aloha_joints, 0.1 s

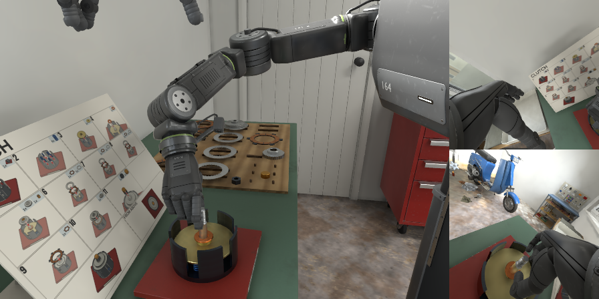R joints 82 10 -101 67 121 -52 -43, 504 89 101, -19 0 -98, 1 100 0, 26, tips 13 13 90, 13 66 91, 5 37 62, -9 34 54, -19 34 49. L joints 144 48 -124 102 98 -68 49, 539 224 420, 0 0 -100, -100 0 0, 81, tips 13 10 103, 18 -89 104, 3 -90 105, -11 -90 102, -24 -88 86. Torso joints 792. Base. Camera 477 526 410, -4 -92 -38, -100 5 -3
[2.518, 0.835, -2.160, 1.779, 1.703, -1.179, 0.859, 1.00, 0.013, 0.010, 0.103, 0.018, -0.089, 0.104, 0.003, -0.090, 0.105, -0.011, -0.090, 0.102, -0.024, -0.088, 0.086, 1.437, 0.172, -1.760, 1.178, 2.116, -0.907, -0.748, 0.32, 0.013, 0.013, 0.090, 0.013, 0.066, 0.091, 0.005, 0.037, 0.062, -0.009, 0.034, 0.054, -0.019, 0.034, 0.049, 0.792, 0.000, 0.000, 0.000]

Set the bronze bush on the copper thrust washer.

[2.518, 0.834, -2.160, 1.777, 1.704, -1.180, 0.858, 1.00, 0.013, 0.010, 0.103, 0.018, -0.089, 0.104, 0.003, -0.090, 0.105, -0.011, -0.090, 0.102, -0.024, -0.088, 0.086, 1.521, 0.192, -1.749, 1.228, 2.150, -0.946, -0.697, 0.32, 0.013, 0.012, 0.091, 0.014, 0.065, 0.092, 0.005, 0.036, 0.062, -0.009, 0.034, 0.055, -0.018, 0.034, 0.049, 0.791, 0.000, 0.000, 0.000]
